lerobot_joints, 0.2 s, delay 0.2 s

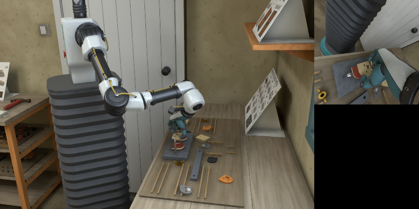R joints 4 46 94 84 -102 -95, 328 -384 887, 0 0 -100, -23 97 0, 33, tips 16 14 110, 16 79 109, 6 45 63, -10 42 56, -22 41 51. Torso joints 440. Base. Camera -143 -1591 1486, 28 90 -32, 95 -31 -4
{"j1.pos": 4.1, "j2.pos": 46.5, "j3.pos": 93.7, "j4.pos": 83.6, "j5.pos": -101.7, "j6.pos": -94.7, "grip.pos": 35, "thumb_x.pos": 15.6, "thumb_y.pos": 13.8, "thumb_z.pos": 109.6, "index_x.pos": 15.6, "index_y.pos": 79.3, "index_z.pos": 109.0, "middle_x.pos": 6.2, "middle_y.pos": 45.2, "middle_z.pos": 63.1, "ring_x.pos": -10.0, "ring_y.pos": 42.0, "ring_z.pos": 56.2, "little_x.pos": -21.8, "little_y.pos": 41.1, "little_z.pos": 50.9, "t1.pos": 439.8, "forward.pos": 0.0, "left.pos": 0.0, "turn_left.pos": 0.0}

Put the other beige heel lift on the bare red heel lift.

{"j1.pos": 4.4, "j2.pos": 45.0, "j3.pos": 92.2, "j4.pos": 81.8, "j5.pos": -101.9, "j6.pos": -96.1, "grip.pos": 19, "thumb_x.pos": 16.0, "thumb_y.pos": 20.0, "thumb_z.pos": 108.4, "index_x.pos": 16.4, "index_y.pos": 73.2, "index_z.pos": 107.7, "middle_x.pos": 6.2, "middle_y.pos": 45.0, "middle_z.pos": 63.3, "ring_x.pos": -10.5, "ring_y.pos": 41.5, "ring_z.pos": 56.7, "little_x.pos": -21.4, "little_y.pos": 41.1, "little_z.pos": 50.8, "t1.pos": 439.8, "forward.pos": 0.0, "left.pos": -0.2, "turn_left.pos": 0.0}
